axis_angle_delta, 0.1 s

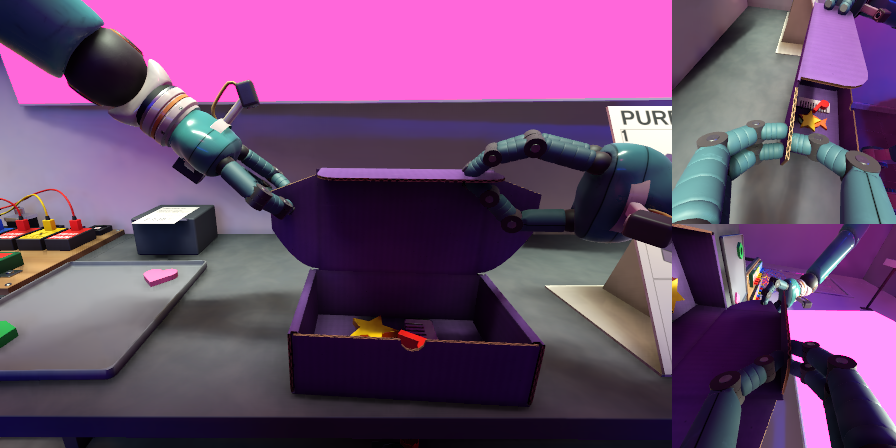R 531 -145 193, 40 91 8, -19 0 98, 0, tips 0 -6 144, 12 10 147, -12 6 145. L 580 51 147, 8 -76 -65, -99 -11 1, 0, tips 0 10 130, 12 -4 130, -12 -6 131. Base. Head 0 17. Camera 200 0 247, 96 0 -30, 0 -100 0

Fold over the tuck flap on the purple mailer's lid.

right position: 0.5 -0.2 -1.8; rotation: -0.05 -1.00 -0.02 21.5; thumb: 0.0 2.1 -1.3; index: 0.0 -2.4 -1.3; middle: 0.0 -1.7 -0.8
left position: 0.1 0.1 0.0; rotation: -0.04 0.82 0.57 0.3; thumb: 0.0 -1.4 -1.0; index: 0.0 1.0 -0.7; middle: 0.0 1.3 -0.8
base: 0.0 0.0 0.0
